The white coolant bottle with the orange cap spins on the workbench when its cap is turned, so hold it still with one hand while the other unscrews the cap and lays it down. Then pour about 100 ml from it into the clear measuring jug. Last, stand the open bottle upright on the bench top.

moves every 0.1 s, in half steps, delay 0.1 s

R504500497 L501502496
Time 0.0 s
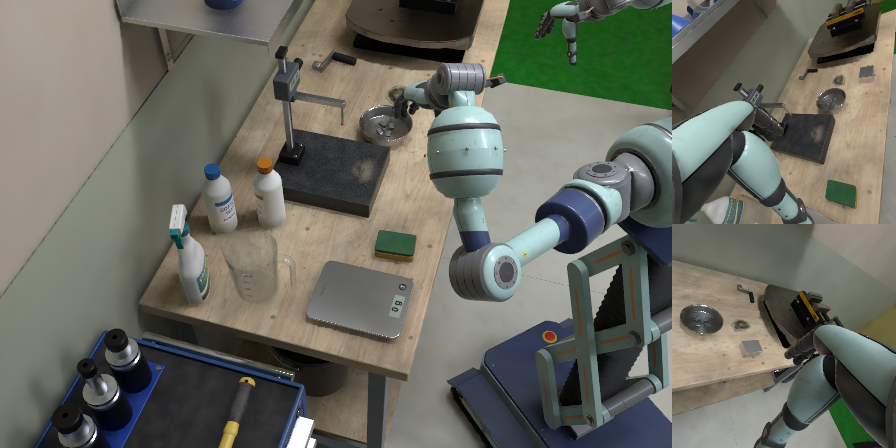C549 R622741593500600501452499588096t515488623i521606624m504606625r487607622e709703606 L541724507500600500547500412096t515512623i521394624m504394625r487393622e561730421

hold
Ri501500500r500489501
Ri502500500m501500500r500458494
Ri502500500m502500500r502437467
Rm502500500r503451448
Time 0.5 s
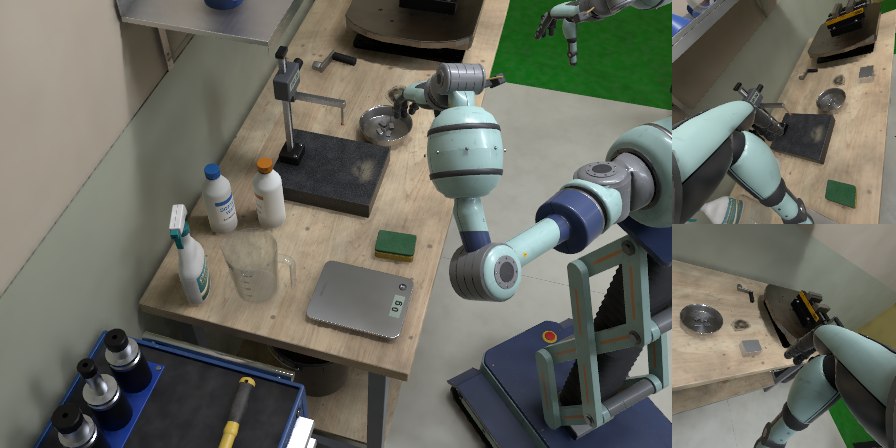C549 R623741593500600501452500588096t515488623i522605624m504606625r487588622e709703606 L541725507501600500548500412096t515512623i521394624m504394625r487393622e561730421

Rr502480459
Rr501497481
Rr500499493
Rr500500495
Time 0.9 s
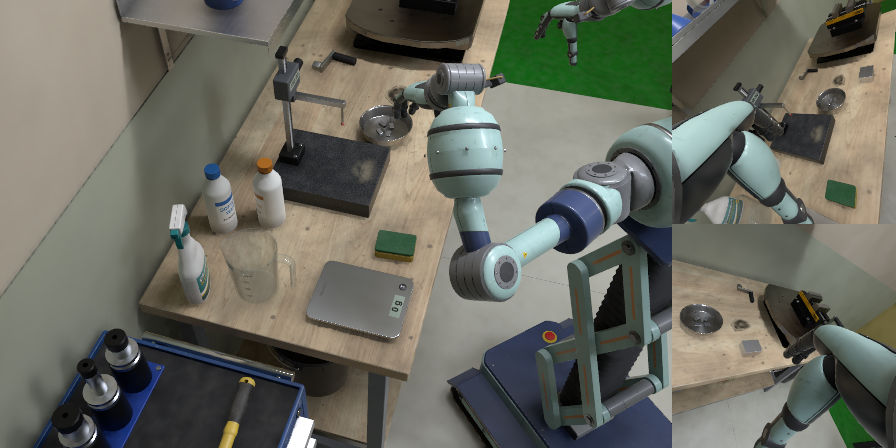C549 R623741593500600501452500588096t515488623i523606624m506606625r490540572e709703606 L541725507501600500548500412096t515512623i521394624m504394625r487393622e561730421

hold
L498502498500496500500
L489504504502492500500
L479508510504488499500
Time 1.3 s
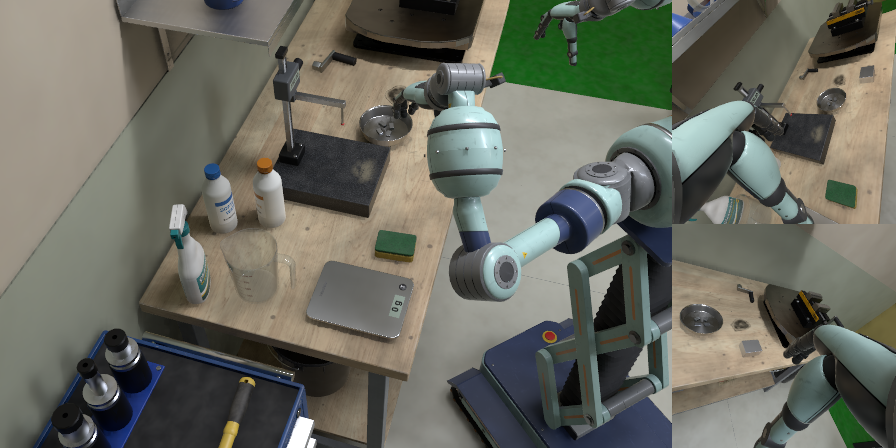C549 R623741593500600501452499588096t515488623i523606624m506606625r490540567e709703606 L540725508501600500549500413096t515512623i521394624m504394625r487393622e561730422

L472510515504482497500e461512544
L465514520506476497500e455518553
L456518526508470497500
L449522532509466496500
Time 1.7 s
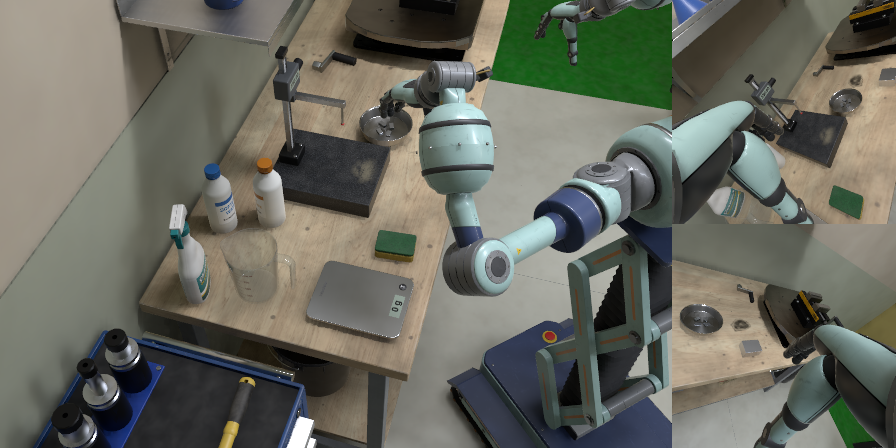C549 R623741593500600501452499588096t515488623i523606624m506606625r490540567e709703606 L536726511503600503558501418096t515512623i521394624m504394625r487393622e558731425

L443526535511462496500
L438532538511458496500
L432536541514454498500
L428544541518450497500
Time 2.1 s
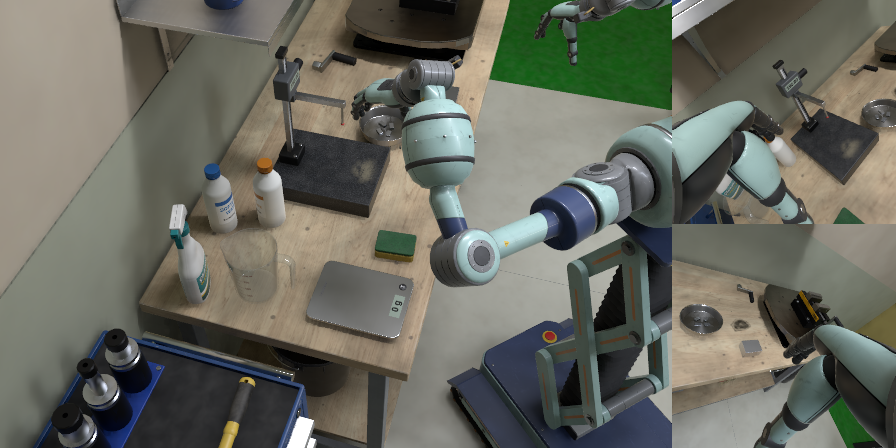C549 R623741593500600501452499588096t515488623i523606624m506606625r490540567e709703606 L522732522505599513581503441096t515512623i521394624m504394625r487393622e553733432

L426550542520448498500
L426556540520446500500
R501498496 L425560538525446502500
L427564537527446503500e468574581
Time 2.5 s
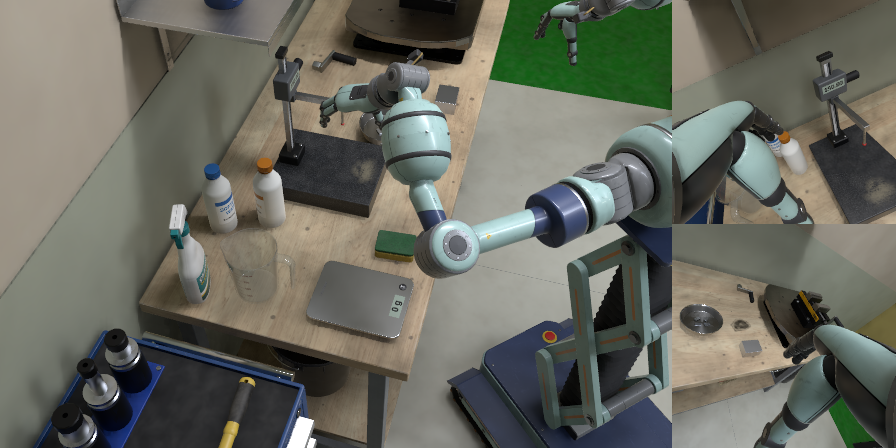C549 R623741593500600501452499588096t515488623i523606624m506606625r490540567e709703606 L505742533500596527597507477096t515512623i521394624m504394625r487393622e547739441

L429570533525444504500e469588587
L432576528527444505500e475594590
L439578523528446509500e485594584
L446582518528448511500e493594576
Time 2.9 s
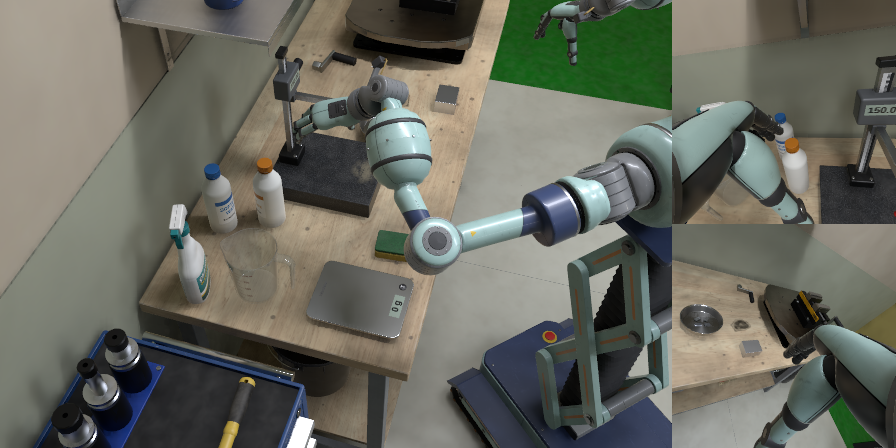C549 R622741593500600501452499588096t515488623i523606624m506606625r490540567e709703606 L488756543484589543598508520096t515512623i521394624m504394625r487393622e543751452

L455580512527452513500e501590571
L465578506527456515500e506586568
L472576501527458517500e513584561
L477576498526460518500
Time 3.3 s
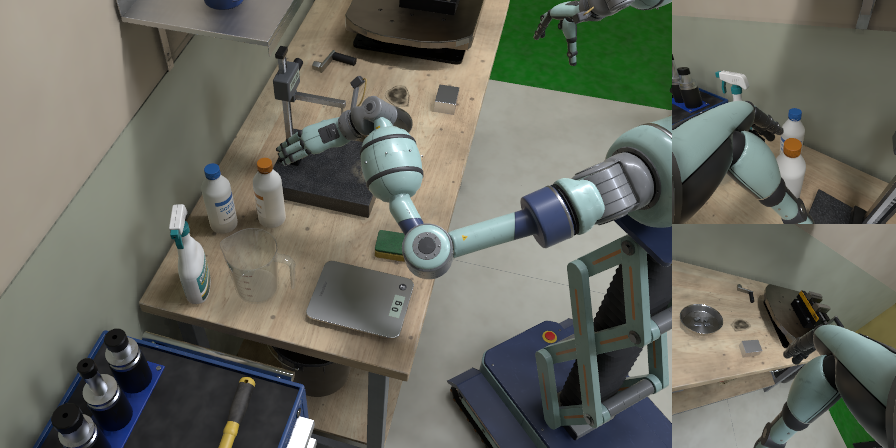C549 R622741593500600501452500588096t515488623i523606624m506606625r490540567e709703606 L477771547463579549585508551096t515512623i521394624m504394625r487393622e543767461

L485572497524466518500
L493566493522470520500
L500562490520474519500
L504556489517478517500
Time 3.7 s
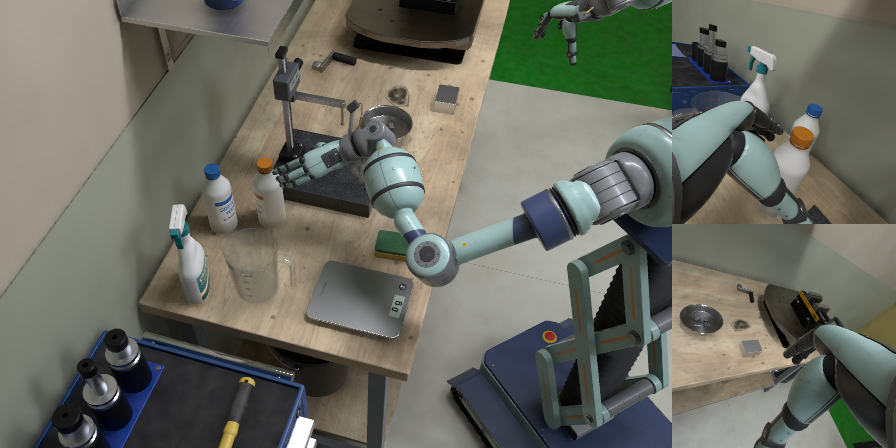C549 R622741593500600501452499588096t515488623i523606624m506606625r490540567e709703606 L471786548440563549567505574096t515512623i521394624m504394625r487393622e547780466

L506550489517482517500e525556540
L508542490515486516500e525552538
L510536490512488512500
L511528492510490510500
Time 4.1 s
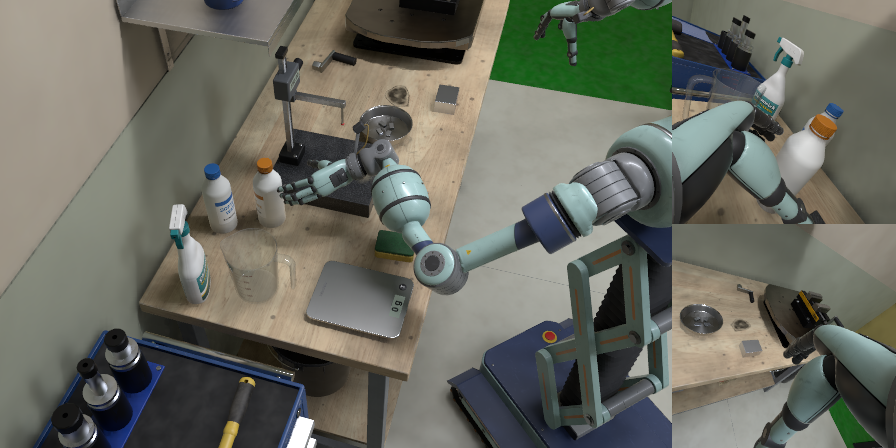C549 R623741593500600501452499588096t515488623i523606624m506606625r490540567e709703606 L471798546425548546554502584096t515512623i521394624m504394625r487393622e553791468

L509520492508492509500
L507514493505494507500
L505508493
hold
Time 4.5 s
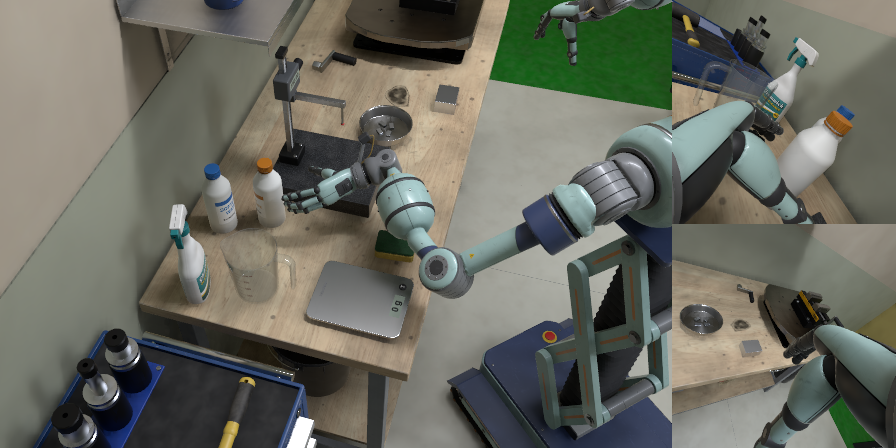C549 R623741593500600501452499588096t515488623i523606624m506606625r490540567e709703606 L472804545419538544548500588096t515512623i521394624m504394625r487393622e556795469

hold
L501498496
hold
hold
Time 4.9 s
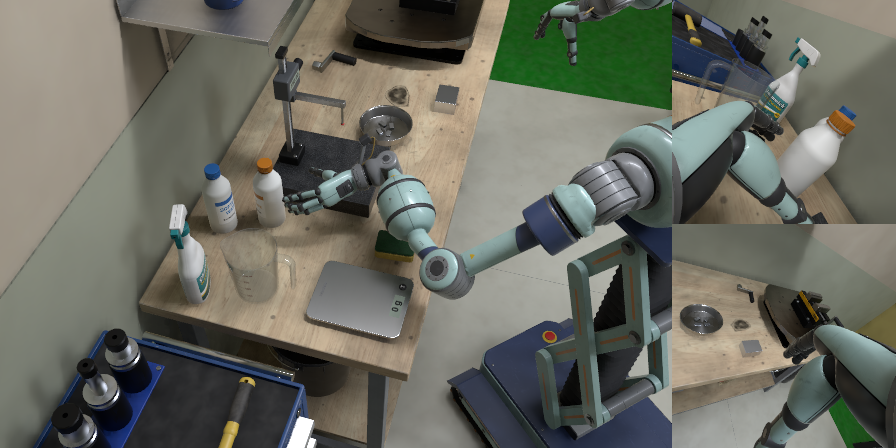C549 R622741593500600501452499588096t515488623i523606624m506606625r490540567e709703606 L473804545418538544547500588096t515512623i521394624m504394625r487393622e556795469

hold
L503498493
L503498491
L503498491
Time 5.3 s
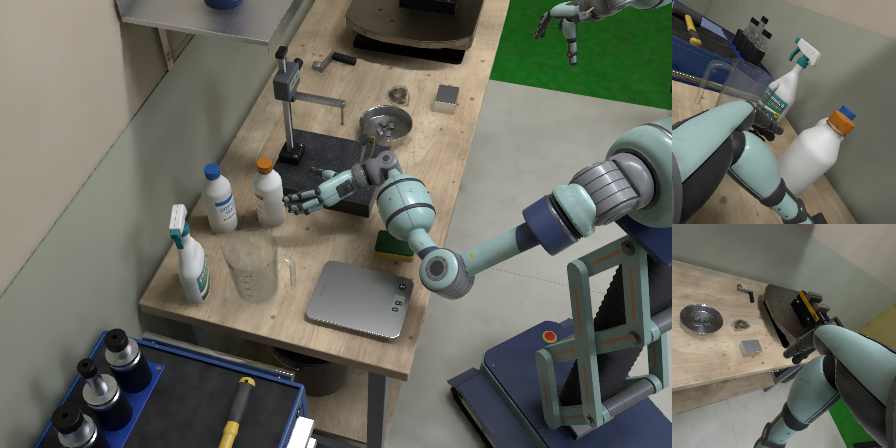C549 R622741593500600501452500588096t515488623i523606624m506606625r490540567e709703606 L473804545418538544547500588096t515512623i521394624m504394625r487393622e556795469

hold
hold
L489502494t500499500i500501500m500501500r500501500
L474504490t500496501i500504501m500504500r500504500
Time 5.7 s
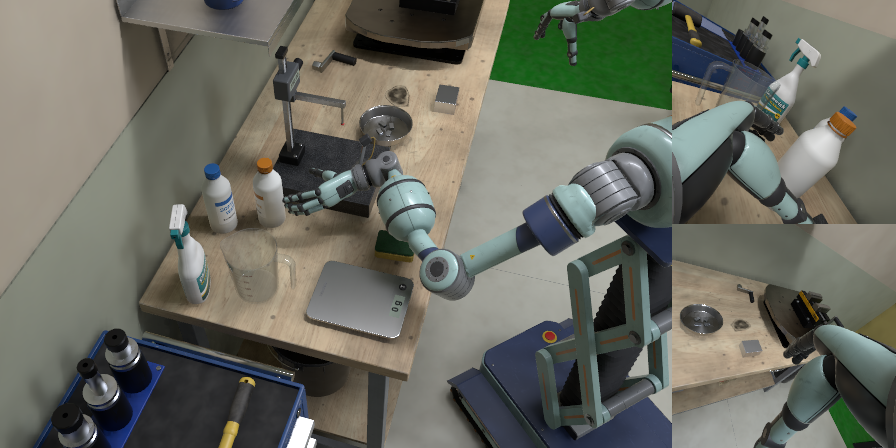C549 R623741593500600501452499588096t515488623i523606624m506606625r490540567e709703606 L473804544418538544547500588096t515512623i521394624m504394625r487393622e556795468

L453508488500502500500t500492502i500505501m500505500r500505500
L436514485500504500500t500497501i500502501
L433516492
L441518500
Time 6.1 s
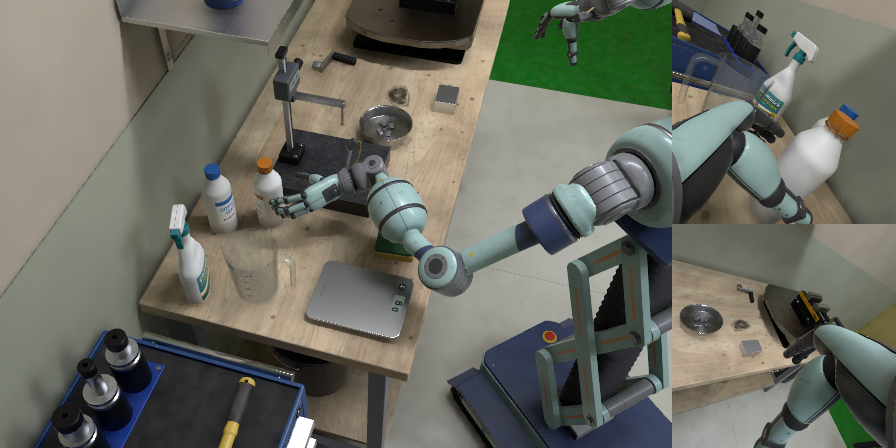C549 R623741593500600501452499588096t515488623i523606624m506606625r490540567e709703606 L463806543419538545548500587093t515506625i521399625m504398625r488398622e555794470

R502498498 L451518511
L460516513
L473510511
L485504505
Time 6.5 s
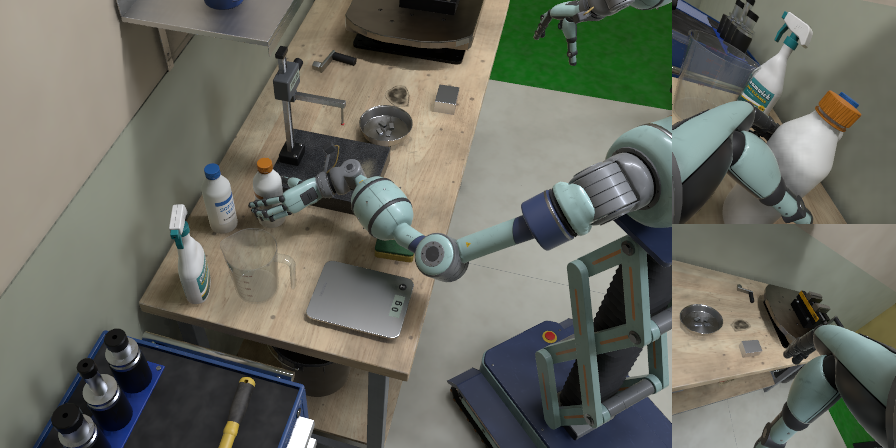C549 R622741593500600501452499588096t515488623i523606624m506606625r490540567e709703606 L451811545419538545549500587094t515507624i521398626m504399625r488398622e554793479

hold
L501498496
Lt500499500i500499500m500502500r500502500
Li500502500m500505500r500505500
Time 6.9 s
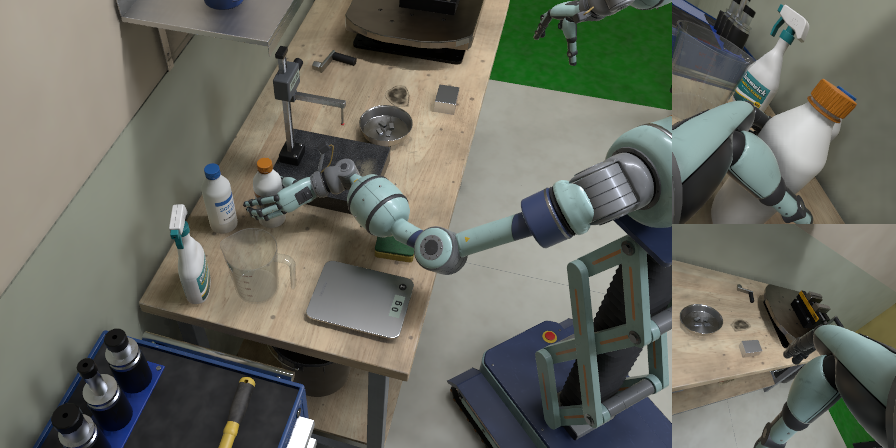C549 R622741593500600501452499588096t515488623i523606624m506606625r490540567e709703606 L448812546419538545549500587094t515507624i521398626m504399625r488398622e554793483

Lt500501500m500505500r500505500
Lt500501500m500505500r500505500
Lm500505500r500505500
Lm500505500r500505500
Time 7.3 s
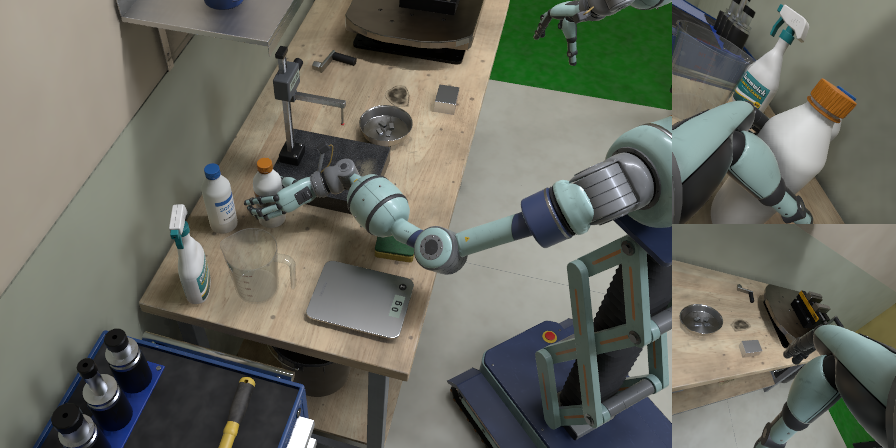C549 R622741593500600501452500588096t515488623i523606624m506606625r490540567e709703606 L448812546419538545549500587089t515508624i521404627m504404625r488403622e554793483

Lt500501500i500492498m500505500r500505500
Lm500505500r500505500
Lm500505500r500505500
Lm500505500r500505500
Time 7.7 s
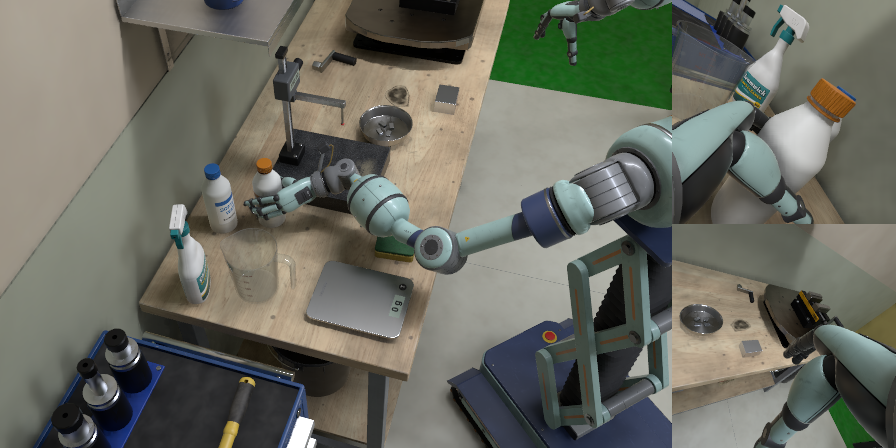C549 R623741593500600501452499588096t515488623i523606624m506606625r490540567e709703606 L448812546419538545549500587089t515509624i521399626m504411625r488411621e554793483

Lm500505500r500505500
Lm500505500r500505500
Lm500505500r500505500
Lm500505500r500505500
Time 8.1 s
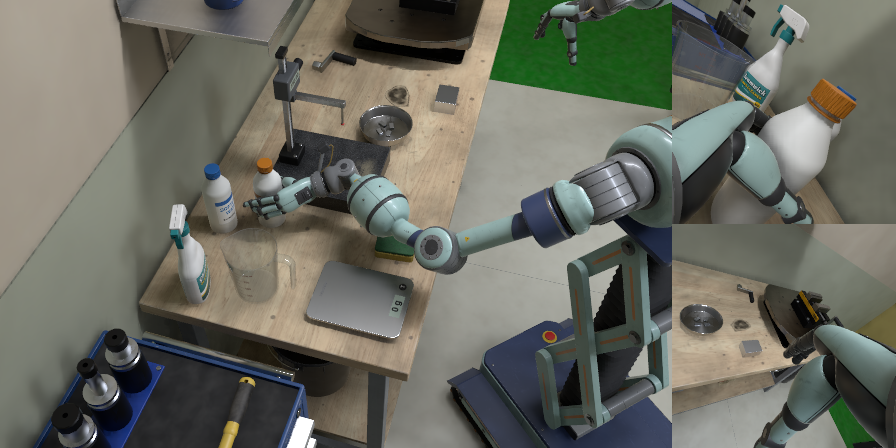C549 R622741593500600501452499588096t515488623i523606624m506606625r490540567e709703606 L448812546419538545549500587087t515509624i521397625m504417625r488417621e554793483

Lm500505500r500505500
Lm500505500r499500500
Lm500505500r500499500
Lt500490502i500504501m500502499r500494500
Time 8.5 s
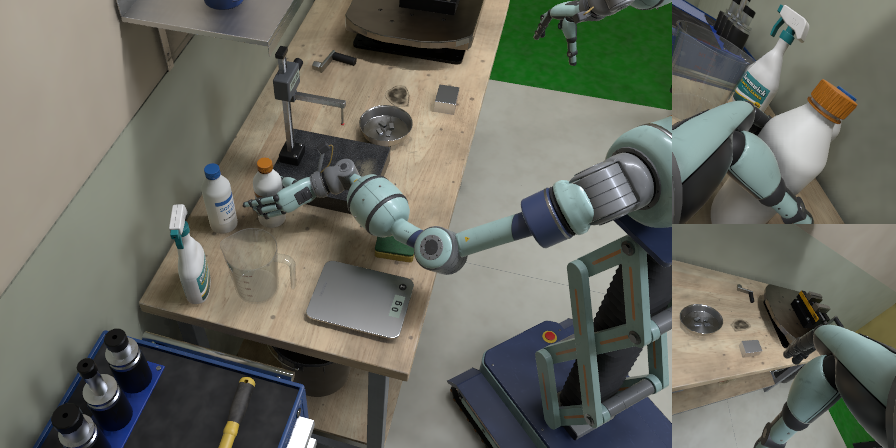C549 R622741593500600501452499588096t515488623i523606624m506606625r490540567e709703606 L448812546419538545549500587085t515509624i521397625m504423625r487421622e554793483

Lt500472503i500513503m500506498
Lt501457501i499522504m500511497
Lt501461499i499521503m500515496r500501500
Lt500466496i500518501m501522493r500506500
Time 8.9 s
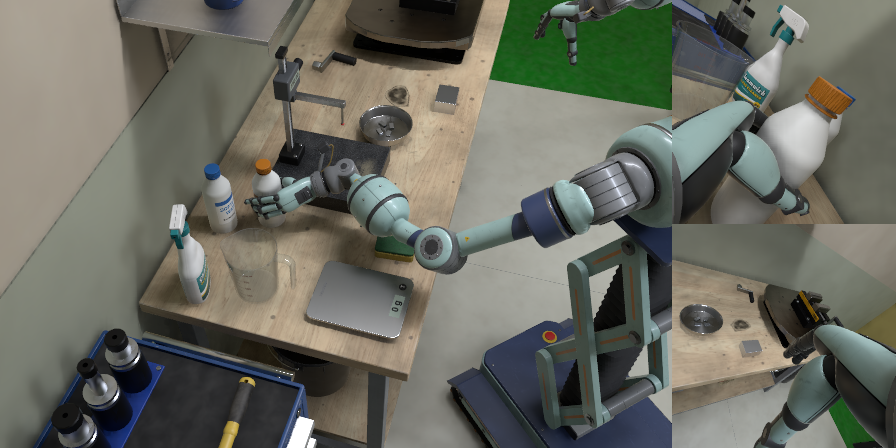C549 R623741593500600501452500588096t515488623i523606624m506606625r490540567e709703606 L448811547419538545549500587064t516494627i521408628m504420626r487415622e554793483

hold
Lr500503500
Li500511501m500522493r500499500
Lt500476498i500508500m500517495
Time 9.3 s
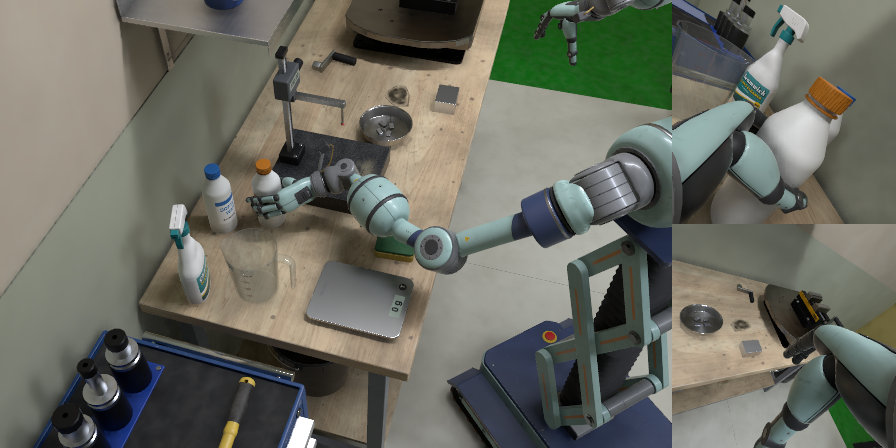C549 R622741593500600501452499588096t515488623i523606624m506606625r490540567e709703606 L448811546419538545549500587058t516491626i521414628m505422626r487418622e554793483

Lt500492500i500504500m500506499r500501500
Lt500501500i500501500m501500500r500501500
Lm500499500r500499500
Lt500500501i500499501
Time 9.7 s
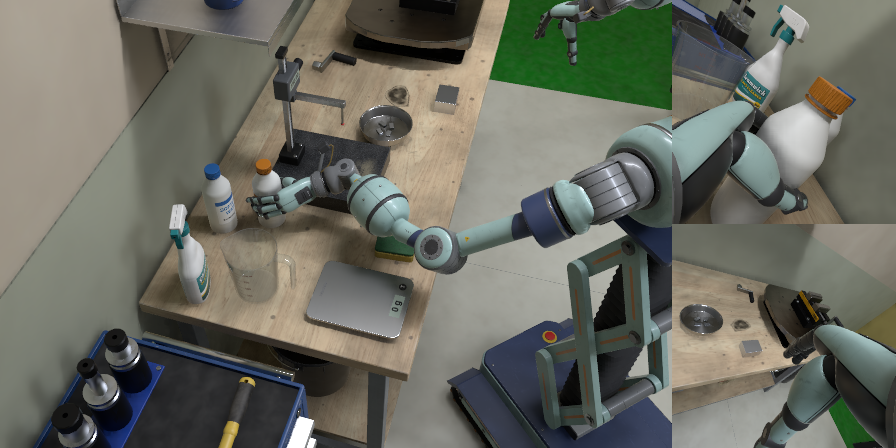C549 R623741593500600501452499588096t515488623i523606624m506606625r490540567e709703606 L448812546419538545549500587061t516493626i521413628m505421626r487417622e554793483

Lm500499500
Lt500500501i500498500m500497500r500497500
Lt500505500i500494499m500491499r500492500
Lt500511498i500489497m500487499r500486500
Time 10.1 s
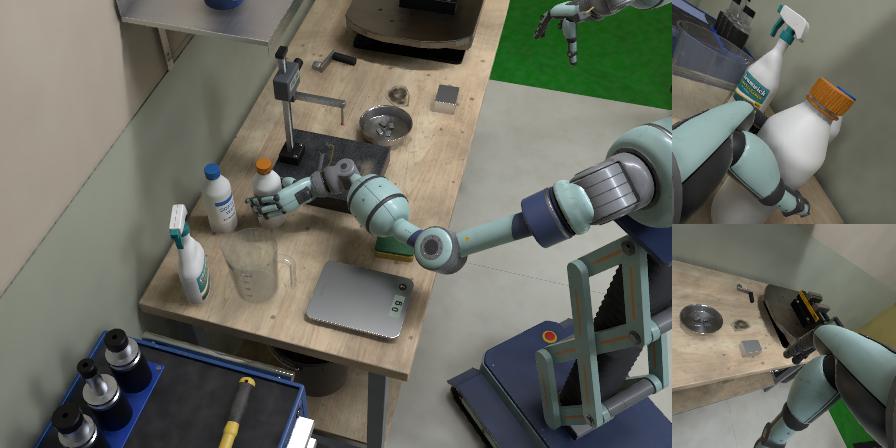C549 R623741593500600501452499588096t515488623i523606624m506606625r490540567e709703606 L448812546419538545549500587069t516498626i521409628m505419626r487416622e554793483

Lt499512497i500487496m499487499r500486500
Lt499511496i500489496m499489500r500489500
L503498495t500505498i500493498m500491500
Lt500495501i500499500m500503500r500502500
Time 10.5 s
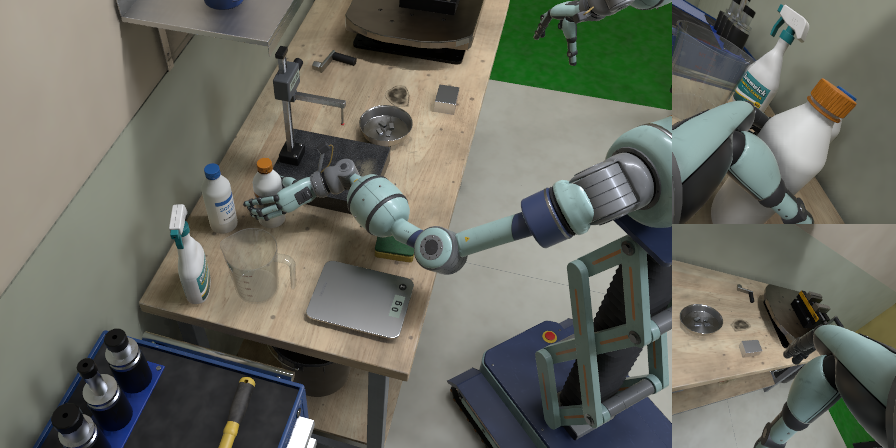C549 R622741593500600501452500588096t515488623i523606624m506606625r490540567e709703606 L448812546419538545549500587095t515511623i521398626m504403625r487399622e554793483

Lt500490502i500504500m500505500
Lt500489502
Li500505500m500505500r500504500
Lt500495500i500505500m500505500
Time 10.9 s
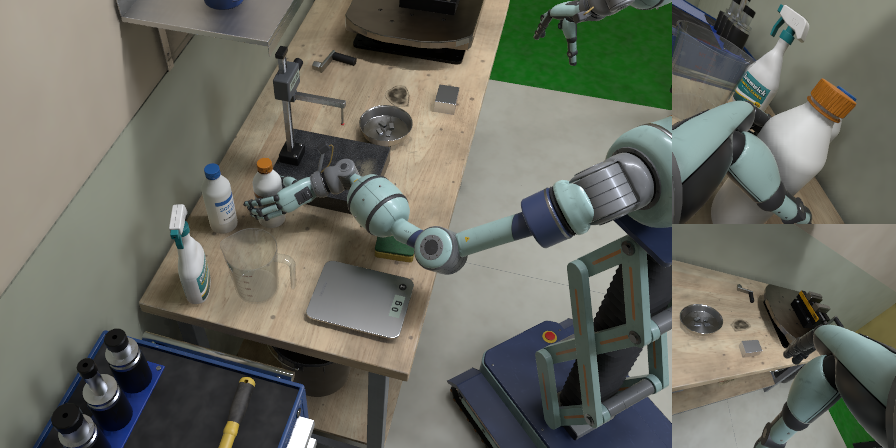C549 R623741593500600501452499588096t515488623i523606624m506606625r490540567e709703606 L448812546419538545549500587088t515505624i521400626m504405625r487401622e554793483

Lt500496500i500505500m500505500r500504500
Lt500496500i500505500m500505500r500504500
Lt500496500i500505500m500505500r500504500
Lt500496500i500505500m500505500r500504500
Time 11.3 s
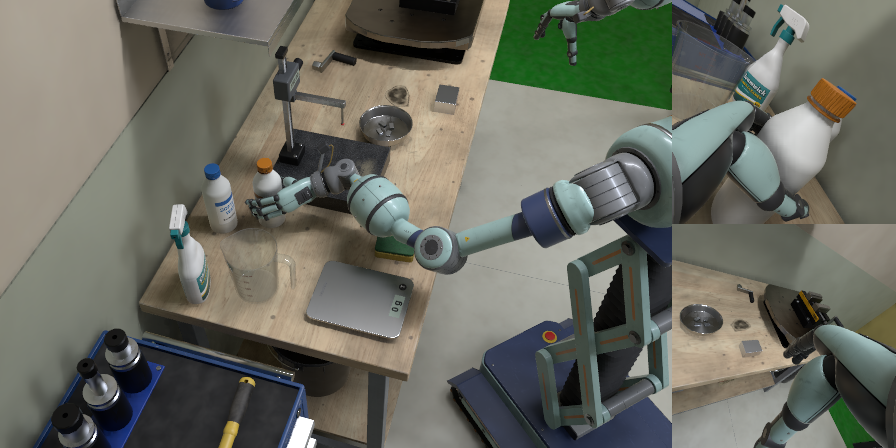C549 R622741593500600501452499588096t515488623i523606624m506606625r490540567e709703606 L448812546419538545549500587074t515498625i521407625m504411625r487406622e554793483

Lt500501500i500505500m500505500r500504500
Li500505500m500505500r500504500
Li500505500m500505500r500504500
Li500505500m500505500r500504500
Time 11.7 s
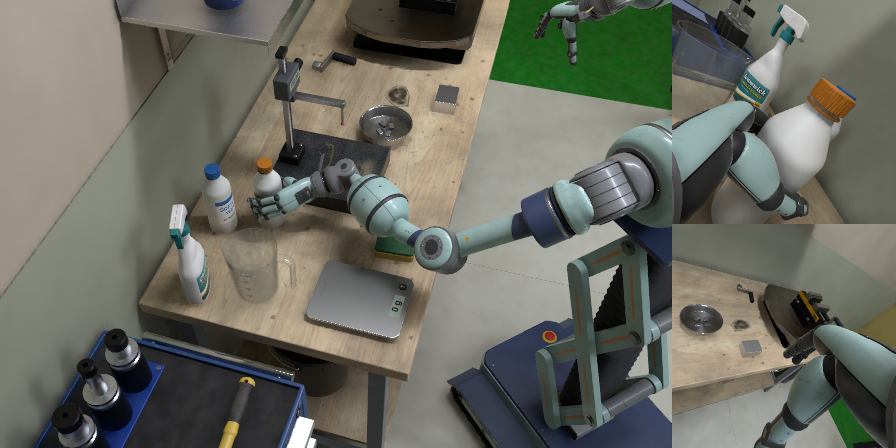C549 R622741593500600501452500588096t515488623i523606624m506606625r490540567e709703606 L448812547419538545549500587066t515497625i521414625m504418625r487411622e554793483

Li500505500m500505500r500504500
Li500505500m500502500r500504500
Li500505500m500500499r500505500
Li500505500r500505500
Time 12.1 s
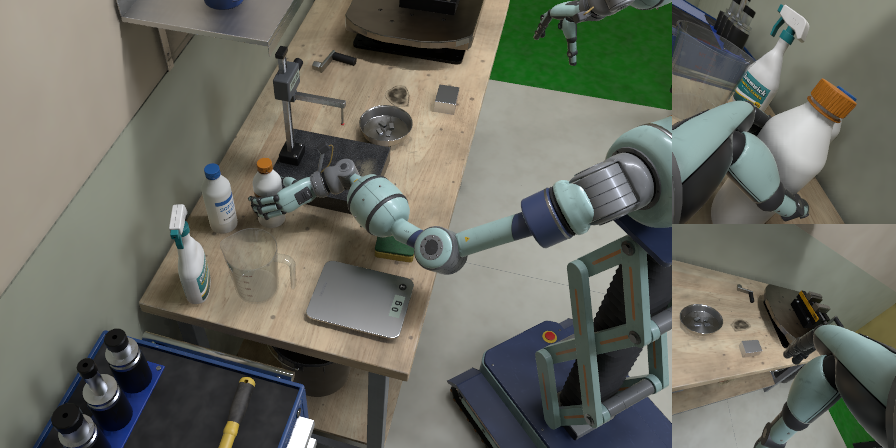C549 R622741593500600501452499588096t515488623i523606624m506606625r490540567e709703606 L448812546419538545549500587062t515498625i521420625m504422626r487416622e554793483

Li500505500r500505500
Li500505500r500501500
Li500502500m500500501
Lt500483500i500507499m500504500r500502499
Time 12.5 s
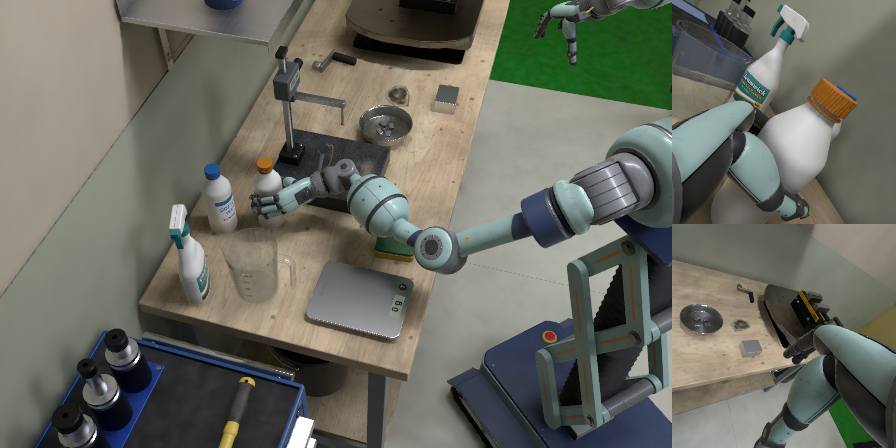C549 R622741593500600501452500588096t515488623i523606624m506606625r490540567e709703606 L448812546419538545549500587060t515499624i521426625m504421625r487420622e554793483

Lt501466497i500516496m500508498r500505499
Lt503455492i500523493m500512497r500507499
Lt502461493i499523493m500512497r501508499
Li499523493m500513496r501509499
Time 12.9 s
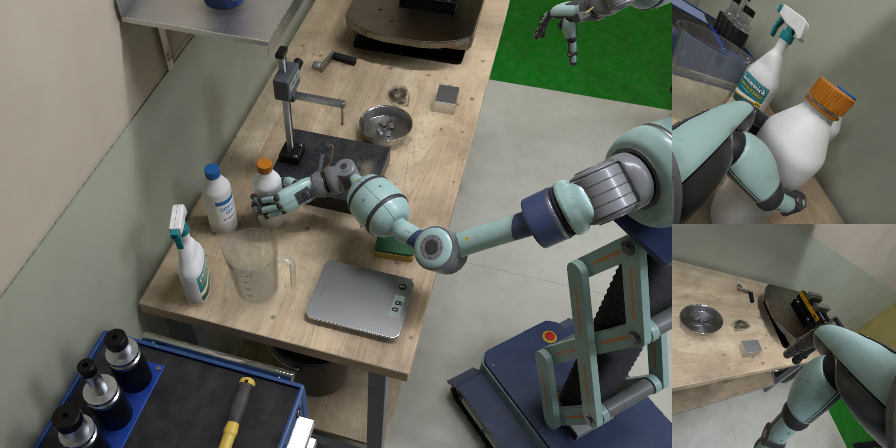C549 R622741593500600501452500588096t515488623i523606624m506606625r490540567e709703606 L448812547419538545549500587051t516490624i521427625m504422625r487420622e554793483

Lt502464493
hold
hold
L509492496500502500500
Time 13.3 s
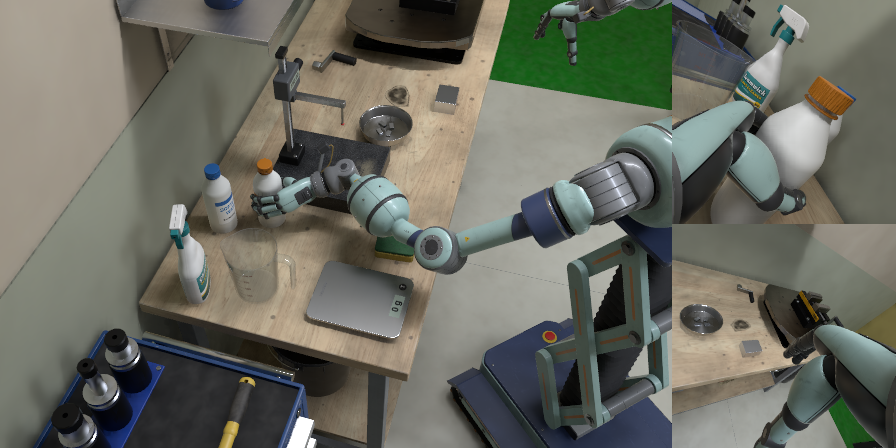C549 R622741593500600501452499588096t515488623i523606624m506606625r490540567e709703606 L448812546419538545549500587050t516490624i521427625m504423625r488420622e554793483

L518482497e498494513
L530464499502502500500e496492503
L545450500502504500500t501467494i500519495r500510498
L557442502502508500500
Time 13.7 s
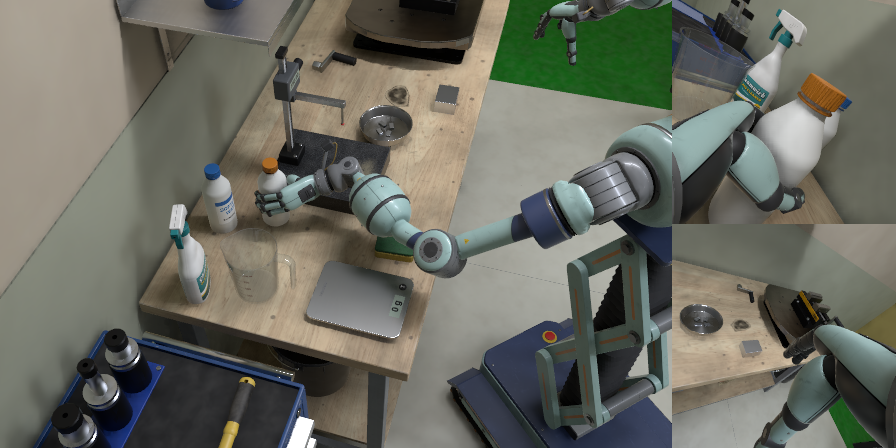C549 R622741593500600501452500588096t515488623i523606624m506606625r490540567e709703606 L451808547420538546550500587045t516487624i521430624m504425624r488421622e553792479

L568442506500512500500
L577446511500518500500
L588454515502526500500e498492468
L595458518502530500500e498488464
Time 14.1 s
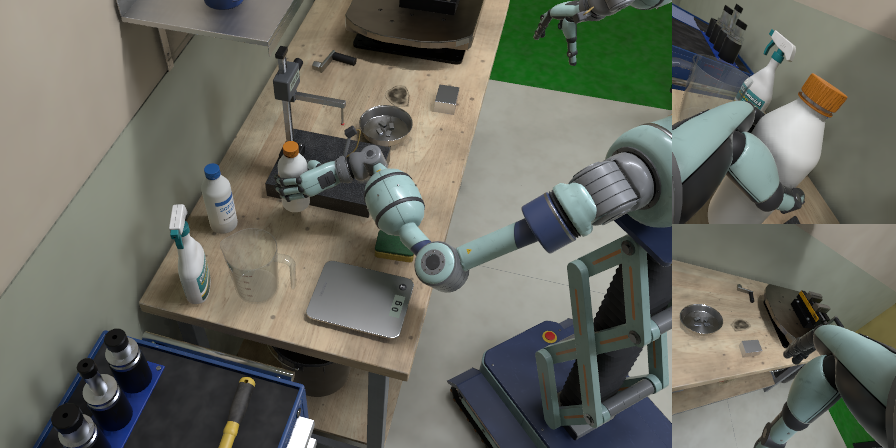C549 R622741593500600501452500588096t515488623i523606624m506606625r490540567e709703606 L466797550425538554558500581045t515488624i521430624m504425624r487421621e553791469

Rt500502500i500495501m500498500 L597462519500532500500e499488470
R499500496500504500500t500505501i500492501m500495500 L600472523500534500500e502492475
R495504495500510500500t500508501i500490501m500492500 L600480525500536500500e502494479
R487512494500520500500t500509501i501490500m500490500 L600488527502538500500e503496485
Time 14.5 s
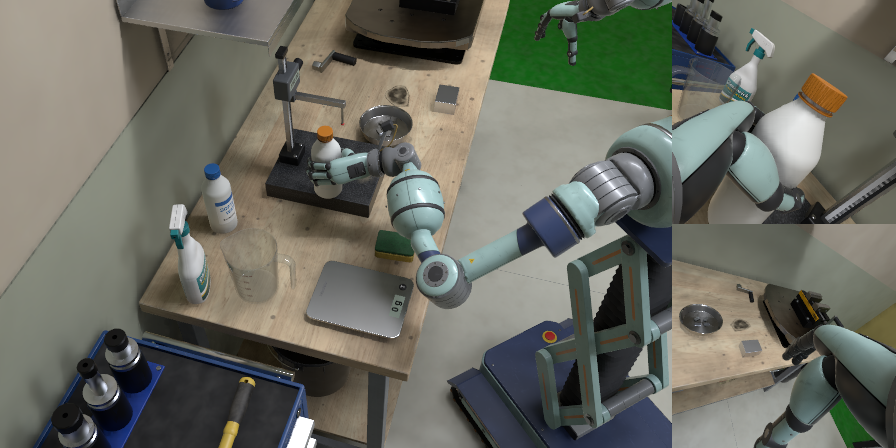C549 R622741593500600501454500589096t515490623i523600625m506604625r490540567e709703606 L488790555440538570576500565045t515488624i521430624m504425624r487421621e553786457

R479518494500528500500t500510500i501490500m500489500 L601494529502538500500e503498491
R475520494500534500500t500510500i500491500m500489500e451490478 L599498531500538500500e504504497
R473524495500536500500t500506500i500496500m500494500e450486472 L599502531500538500500e503508504
R473522495502536502500t500505500i500497500m500495500e446492471 L599506531500538498500e503512508
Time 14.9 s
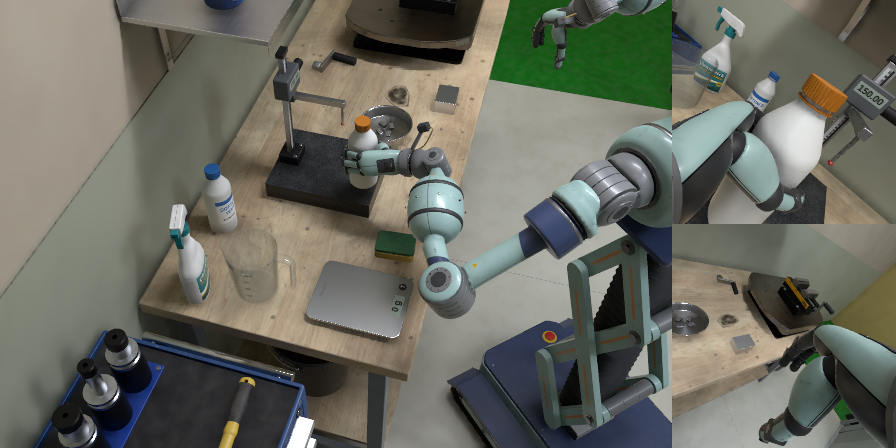C549 R618744593501600500468500595074t515501624i524588626m506592625r490540567e701700602 L508789562458537583590500545045t515488624i521430624m504425624r487421621e553783450

R475524494502538502500t500505500m500498500r500500499e445494467 L599510533500538498500e504516511
R475522494500538500500t501518499i499492500m500492499r500500498e443500467 L598510535500538500500e503518518
R473522495500538500500t500501500i500499500m500498500r500501500e439520476 L595510534500538500500e504522522
R471524495500538500500t500497500i500502500r500500501e436538485 L598510535500538500500e505526528
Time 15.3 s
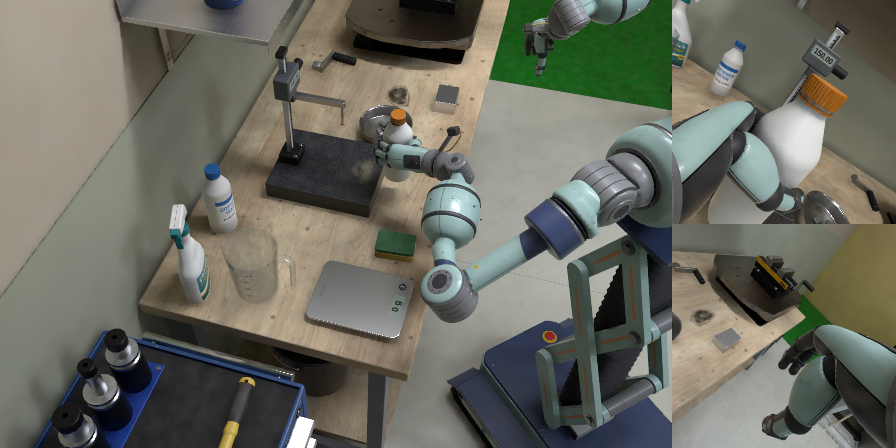C549 R611750593500600501500499600056t515512624i524583626m506584625r490540565e690696594 L533791572487538592599500514045t515488624i521430624m504425624r487421621e554784448

R473524495500536500500r500500501e438542485 L598510535500538500500e504528534
R475524494500536500500 L598508535502538500500e505530538
R475524494500538502500 L598510535500536500500e503532542
R473524495500538502500 L600508537500536500500e503532550
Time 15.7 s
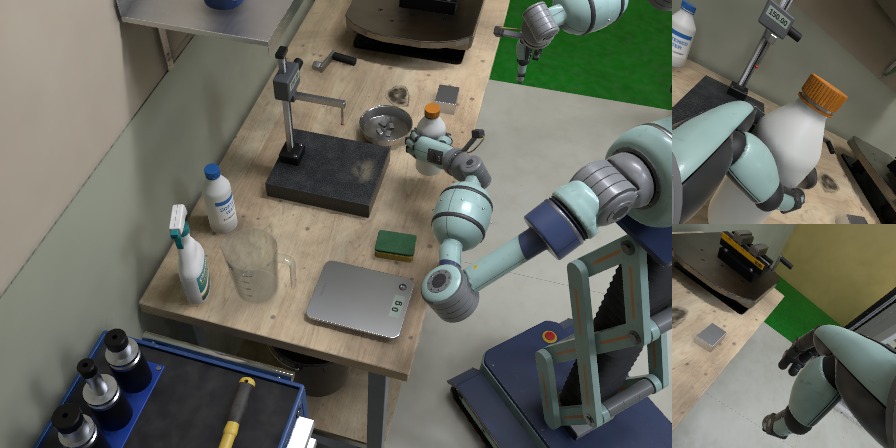C549 R605756593501600500529500596060t515510624i524584626m506584625r490540566e677702590 L555794580513537592599500486045t515488624i521430624m504425624r487421621e555788451

R475524494500536500500 L600508537500536500500e504532554
R477522494500534500500 L600510537500536500500e504530558
R479518496500530500500 L598510537500536500500e503528562
R487514496500522500500 L591508534500534500500e503524562
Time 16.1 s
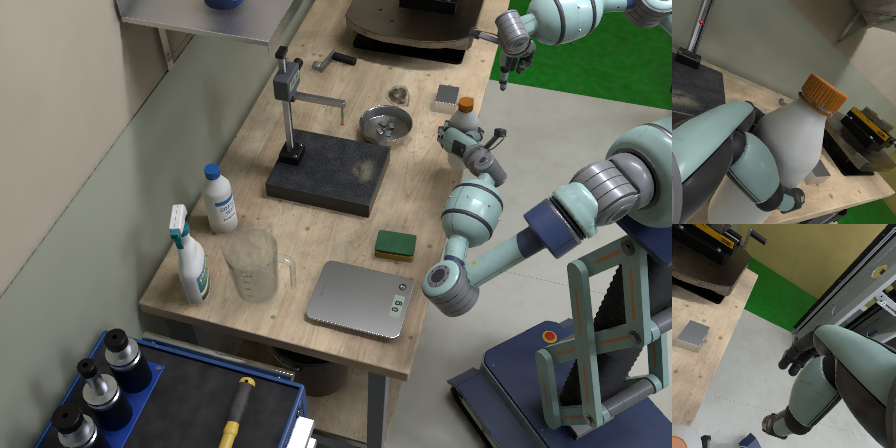C549 R598761593500600500554500584060t515509624i524584626m506584625r490540566e667708583 L578797588537538585592500460045t515488624i521430624m504425624r487421621e557794459

R493508495502514502500 L585508530500530500500e503520562
L563504521500522500500e501510553
R503502495500502500500 L539502511500514500500
L517498503
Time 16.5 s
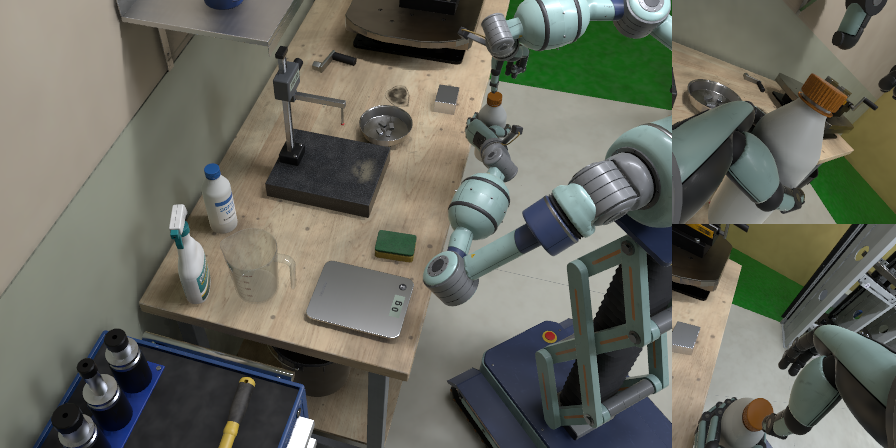C549 R596763593500600501564500577060t515509624i524584626m506584625r490540566e662711580 L596799595554537575581500442045t515488624i521430624m504425624r487421621e558798469

R503500495
L500500498498500500500
hold
L501498496
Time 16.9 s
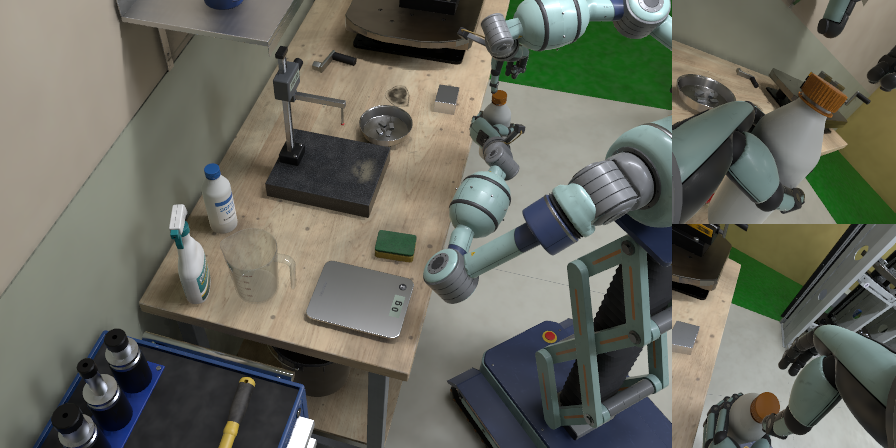C549 R595763592500600500564500577060t515509624i524584626m506584625r490540566e662711580 L598799596556537574580500439045t515488624i521430624m504425624r487421621e558798470

hold
hold
R505498495
R507498493
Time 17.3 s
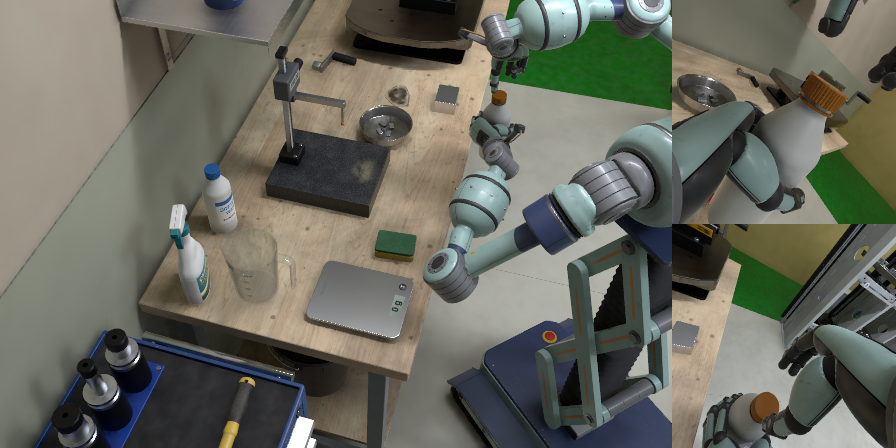C549 R596763592500600500564500577060t515509624i524584626m506584625r490540566e662711580 L598799595556537574580500439045t515488624i521430624m504425624r487421621e558798470

hold
hold
hold
R503510493500508500500t500504500i500498500m500497500 L500498498501500504500
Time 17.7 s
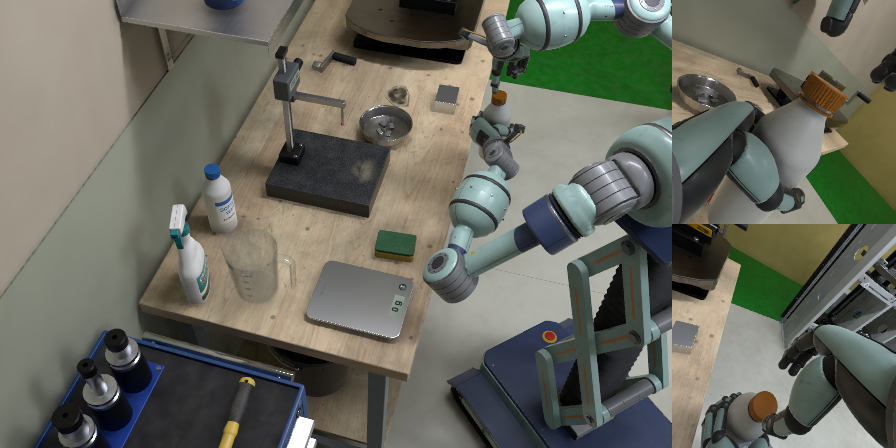C549 R596763592500600500564500577060t515509624i524584626m506584625r490540566e662711580 L598799595556537574580500439045t515488624i521430624m504425624r487421621e558798470

R501522492500516500500t500505500i500499500m500498500 L498498498501500506500
R500536490500522500500t501517499i499492500m500492499r500500498 L496498499501500508500
R500544490500526500500t500501500i500498500m500498500r500500499e473540483 L493498497501500508500
R503538493500520500500i500499500r500500501
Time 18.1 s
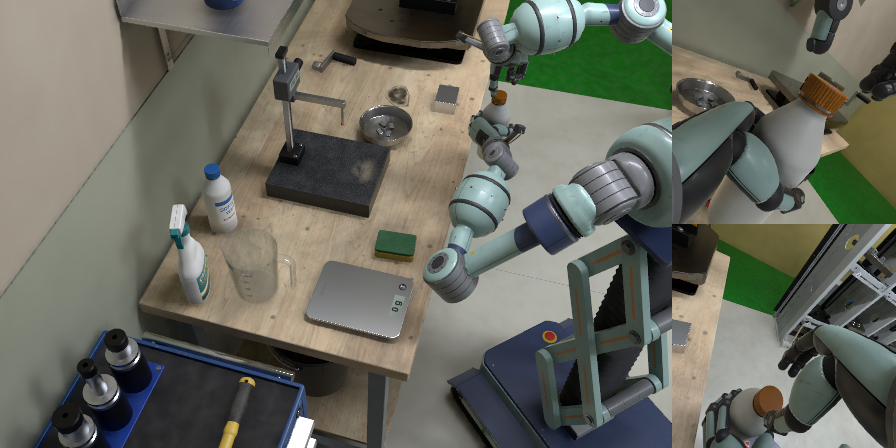C549 R596768591500600500572500570050t515517624i523582626m506580625r490540566e660715579 L597799596555539574579503439045t515488624i521430624m504425624r487421621e558798470

R503524495500510500500r500500501 L501498496500500502500
R505512495500504500500 L504498497
hold
hold
